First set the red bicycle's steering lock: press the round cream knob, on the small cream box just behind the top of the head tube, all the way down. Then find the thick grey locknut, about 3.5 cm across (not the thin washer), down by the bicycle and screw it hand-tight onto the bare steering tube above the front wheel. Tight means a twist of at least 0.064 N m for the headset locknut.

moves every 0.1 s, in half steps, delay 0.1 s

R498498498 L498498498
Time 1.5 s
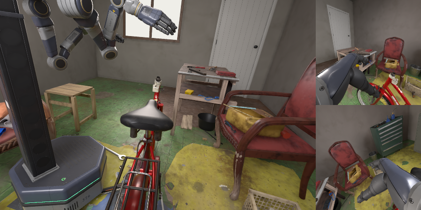C522 R514483460561554558568501427096t515488623i521606624m504606625r487607622l472604602e434516488 L432507543569564465432540439096t515512623i521394624m504394625r487393622l472396602e346543506

Rt507504501i500503499m500501500
Rt537527501i501509496m500509499r500504499
Rt558557487i503525486m500522495r499513495l497504497
Rt552583467i505531479m500539482r497528485l494509493
Rt513589453i505531475m500536479r495531480l490516486
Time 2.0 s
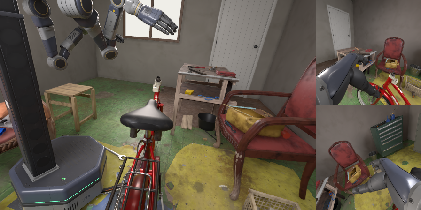C522 R514483460561554558568501427083t562523620i523620617m504621623r487615619l471605602e434515488 L432507543569564465432540439096t515512623i521394624m504394625r487393622l472396602e346543506

Rt487564462l491516485
Ri501503496m501507493r498509492l494508492
Rt490510495i498495505m501499501r500503497l497503497
Rt495495505i493472522m500477515r500490508l499499500
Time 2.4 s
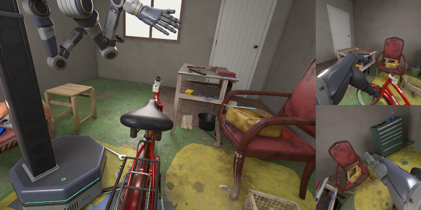C522 R514483460561554558568501427031t562600576i527641600m504651604r483641601l462618591e434515488 L432507543569564465432540439096t515512623i521394624m504394625r487393622l472396602e346543506

Rt491479512i491442527m499424516r502451520l502477512
Rt480465511i493423518m501403485r505410500l510437506
Rt467457500i497440506m502420458r507412462l515424477
Rt464457495i500466498r506447447l512447456
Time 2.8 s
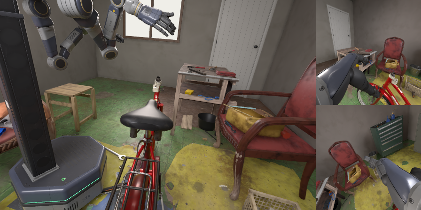C522 R514483460561554558568501427000t558588586i517588628m503580621r484593620l465592605e434515488 L432507543569564465432540439096t515512623i521394624m504394625r487393622l472396602e346543506

Rt467456494i500487498
Rt470458491i499493498m500498493l503499483
Rt474460491m500500495r500500496l501500495
R498508504496496496500t475460491i499494498
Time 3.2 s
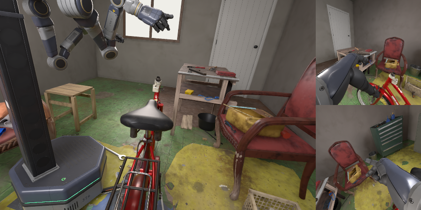C522 R514483460561554558568501427000t551587591i515560628m506544578r490540567l477539561e434515488 L432507543569564465432540439096t515512623i521394624m504394625r487393622l472396602e346543506

R497522512493490491500t484458485i498497499m500500498
R496536518487484487500t490465494i498497499m500500499
R496546522484480481500t495488498i497501500
R494552526482476478500t495492499
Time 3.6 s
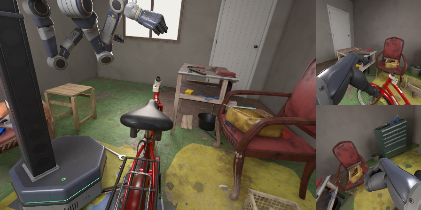C522 R514489463560554559574490434000t530551582i517549625m506544575r490540566l477539560e424530475 L432507543569564465432540439096t515512623i521394624m504394625r487393622l472396602e346543506

R494552526482476480500t497496499i498499499e428576357
R494546522483480483500t499498499e444552361
R496530518487484485500t500498499e463530392
R499522514491486487500i497502500e453496486 L500500500
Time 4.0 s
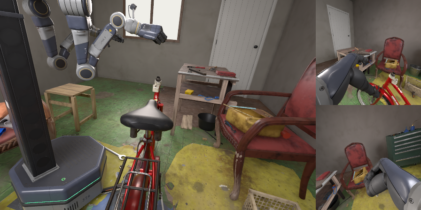C522 R513499469558553562581471449000t526544581i517547624m506544575r490540566l478539560e412542446 L432507543569564465432540439096t515512623i521394624m504394625r487393622l472396602e346543506

R497526514491488489500e439480535
R494536518487486489500i497502500e438480523
R494544522483482485500t500501499e442484501
R494552524482478480500e447488487
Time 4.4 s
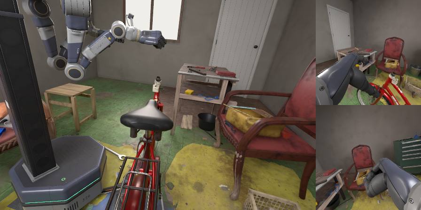C522 R512504472556552564583461460000t526543580i517546624m506544575r490540566l478539560e402539450 L432507543569564465432540439096t515512623i521394624m504394625r487393622l472396602e346543506

R496556524482476478500e460492478
R496554524480476478500e474496476
R496554526480476478500e484500475
R496552528480476478500e494502475
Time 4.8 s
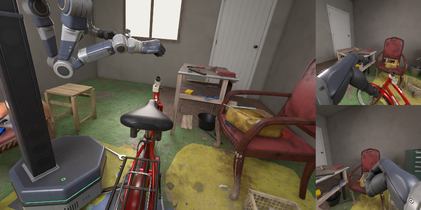C522 R511516478553553566581444481000t526543580i518546624m506544575r490540566l478539560e393537446 L432507543569564465432540439096t515512623i521394624m504394625r487393622l472396602e346543506

R496552528482476478500e500504480
R494552528482476478500e505506490
R496552528480476478500e510506501
R496550528480476476500e515506507
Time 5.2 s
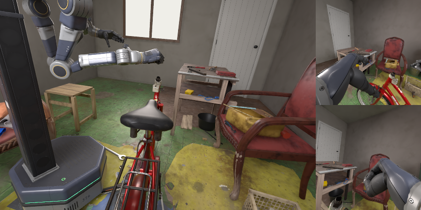C522 R510530485549555568570429507000t526544580i518546624m506544575r490540566l478539560e394538442 L432507543569564465432540439096t515512623i521394624m504394625r487393622l472396602e346543506

R496550528480476476500e519506510
R494550528480476478500e523506510
R494552528480476478500e527506508
R496552528482476478500e530508507
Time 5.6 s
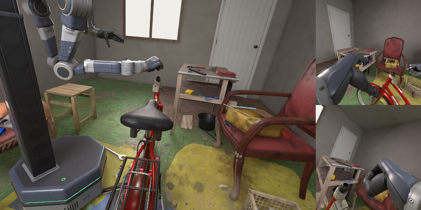C522 R509541492546557568554421530000t526544580i518546624m506544575r490540566l478539560e398540445 L432507543569564465432540439096t515512623i521394624m504394625r487393622l472396602e346543506

R496550528482476478500e532510499
R496544524482478480500e531512487
R496534518487484487500e523510486
R497520510493490493500e515506491
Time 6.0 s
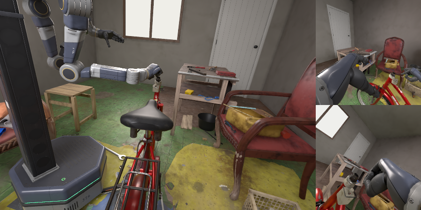C522 R509551497544559568537420546000t526544580i518546624m506544575r490540566l478539560e403541444 L432507543569564465432540439096t515512623i521394624m504394625r487393622l472396602e346543506

Re506502495
R498500500
R498498500500500500500
hold
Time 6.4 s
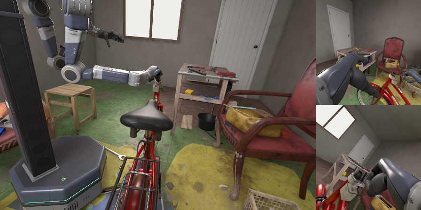C522 R508554499543560568532420551000t526544580i518546624m506544575r490540566l478539560e405542443 L432507543569564465432540439096t515512623i521394624m504394625r487393622l472396602e346543506

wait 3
R498498498
hold
R498498498
hold
hold
R497522506
R497542512
R497546514
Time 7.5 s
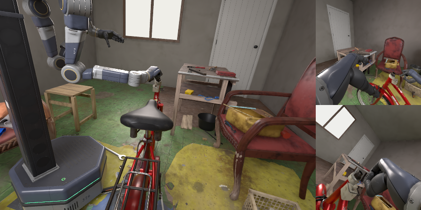C522 R508556499543560568532420551000t526544580i518546624m506544575r490540566l478539560e405542443 L432507543569564465432540439096t515512623i521394624m504394625r487393622l472396602e346543506

R497540510
R497530506
R499522506
R499522506i497503500
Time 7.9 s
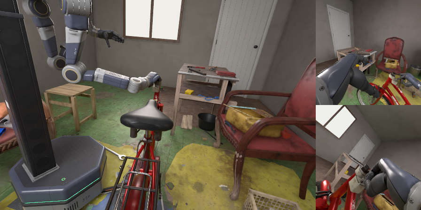C522 R508565502543560568532420551000t526544580i517546624m506544575r490540566l478539560e406542443 L432507543569564465432540439096t515512623i521394624m504394625r487393622l472396602e346543506

R499520506498500500500e505502488
R500514504i497503501
Ri497503501
Rt498500500i498502500
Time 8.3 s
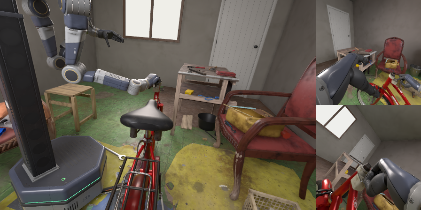C522 R508566502543560568532420551000t526544580i517549625m506544575r490540566l478539560e407542442 L432507543569564465432540439096t515512623i521394624m504394625r487393622l472396602e346543506

Ri499500500
Rt498500500
R501514506t497500500i499502501
R501516506i500498499
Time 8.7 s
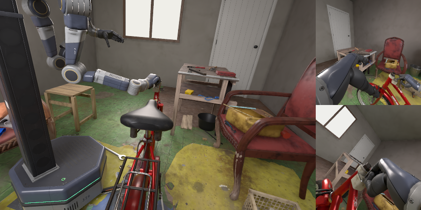C522 R508567502543560568532420550000t524544580i517550625m506544575r490540566l478539560e407542442 L432507543569564465432540439096t515512623i521394624m504394625r487393622l472396602e346543506

hold
Rt499500500i500497499
Rt499500500i501497499
hold
R501512506
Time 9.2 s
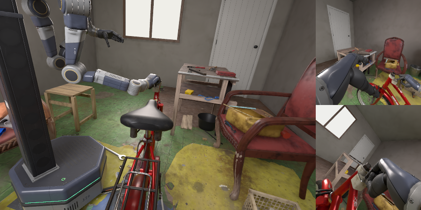C522 R508567502543559568532420550000t521544580i517549625m506544575r490540566l478539560e407542442 L432507543569564465432540439096t515512623i521394624m504394625r487393622l472396602e346543506

R500492500i500498500
R494468496 L502498500
R466452493492492501500i500499499 L502492500
R430456494484486501500i500501500 L500486500
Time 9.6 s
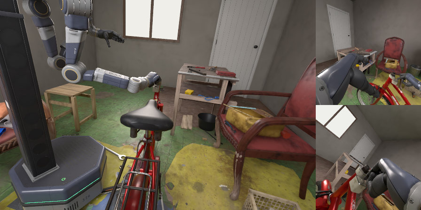C522 R505561501541562567531422554000t521544580i517547624m506544575r490540566l478539560e403541445 L433506544569564465432540439096t515512623i521394624m504394625r487393622l472396602e347543506

R412480498478482502500i500500501e444470545 L498484498
R407504502474478504500i500501501e452468548 L500484500
R420530499471476506500e467474537 L504484502
R434548496471476506500e481488510 L506482503
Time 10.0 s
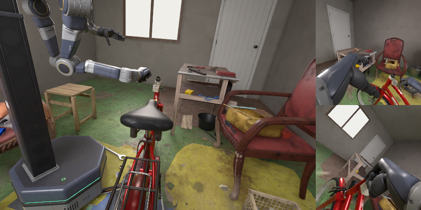C522 R486562501530575559523434571000t521544580i518548625m506544575r490540566l478539560e393534455 L433503544569564465432540439096t515512623i521394624m504394625r487393622l472396602e349542509

R449564492474476504500e494496503 L506480501
R455574490474476504500e504500504 L506478499
R459576490471478506500 L506478501
R457576490471476506500 L506478503
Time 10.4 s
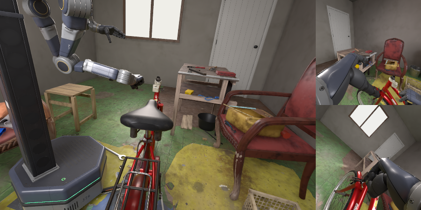C522 R475578499518587547511451586000t521544580i518548625m506544575r490540566l478539560e392534455 L435499545569564465432540439096t515512623i521394624m504394625r487393622l472396602e352541514

R457576490474476504500 L504478500
R459576490474478504500e506502501 L504478500
R459578490472478504500e506502503 L504480500
R458576492472478504500 L506482503
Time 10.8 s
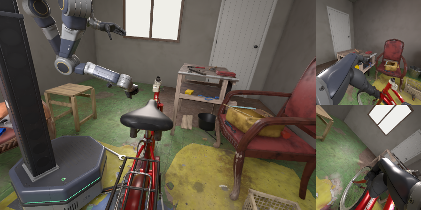C522 R465596496509595530496470595000t521544580i518548625m506544575r490540566l478539560e393535454 L436494545569564465432540439096t515512623i521394624m504394625r487393622l472396602e355539518

R459576490474478504500 L504482500
R458576492474478504500 L502482500
R458576492474478504500 L502486500
R460572493474478504500 L502490500
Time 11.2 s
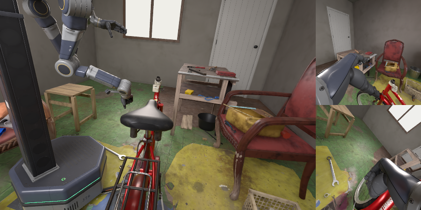C522 R456613494502599511480490598000t521544580i518548625m506544575r490540566l478539560e395537450 L437491546569564465432540439096t515512623i521394624m504394625r487393622l472396602e358537521

R468556493480482502500 L502492498
R478536494488490501500 L500494498
R488516497494496501500
hold
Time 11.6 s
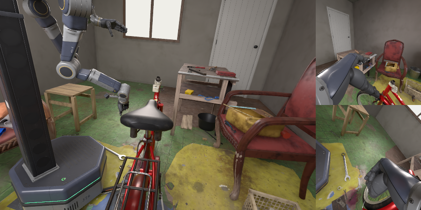C522 R451622493500600500472500596000t521544580i518548625m506544575r490540566l478539560e397538447 L437490546568564465432540439096t515512623i521394624m504394625r487393622l472396602e358536522

hold
hold
R500500500
hold
L498498498
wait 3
Rt500500502i499503501
Rt499498518i498517504
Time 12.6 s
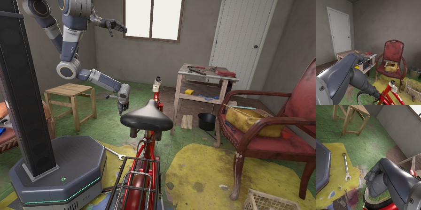C522 R451622493500600500472500596000t521544580i518548625m506544575r490540566l478539560e397539447 L437489546569564465432540439096t515512623i521394624m504394625r487393622l472396602e358536522

Rt496481538i497538503
Rt495458541i498549499l501500500
Rt495448526i499543496
hold
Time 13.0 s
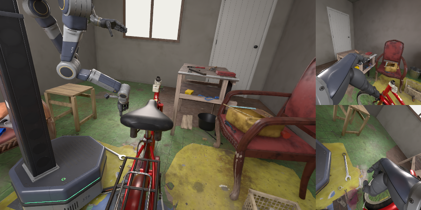C522 R451622493500600500472500596044t516509625i515592627m506544575r490540566l478539560e397539447 L437489546569564465432540439096t515512623i521394624m504394625r487393622l472396602e358536522

Rt499480499
Rt500493498
Rt500497499
hold
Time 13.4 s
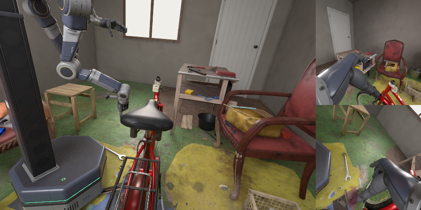C522 R451622493500600500472500596070t515489623i515604624m506544575r490540566l478539560e397539447 L437489546569564465432540439096t515512623i521394624m504394625r487393622l472396602e358536522

L500502498
R500506498e501510494 L500506498e500508500
R500514498e501518494 L498514498e500516500
R498522500e500524498 L498520498e502522502
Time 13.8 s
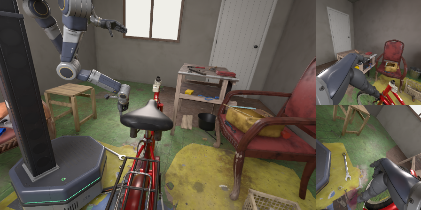C522 R451624493500600500472500596071t515488623i515604624m506544575r490540566l478539560e397541446 L437491546569564465432540439096t515512623i521394624m504394625r487393622l472396602e358538522

R498528500e500530500 L498526498e502528500
R498534500e500536500 L500534498e500536500
R500540498e502540500 L500540498e498540500
R500546498e504542498 L498546498e496544496
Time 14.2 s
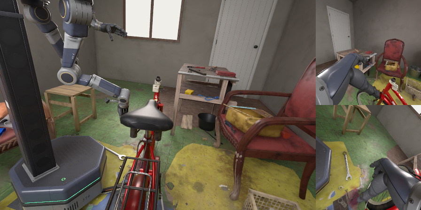C522 R451632493500600500472500596071t515488623i515604624m506544575r490540566l478539560e397548446 L437499546569564465432540439096t515512623i521394624m504394625r487393622l472396602e358546521

R500548500e504542498 L498548498e495544494
R500544500e504542498 L498544498e496542496
R500538498e500540498 L500538498e500540500
R500538498e500540500 L500536498e502538502
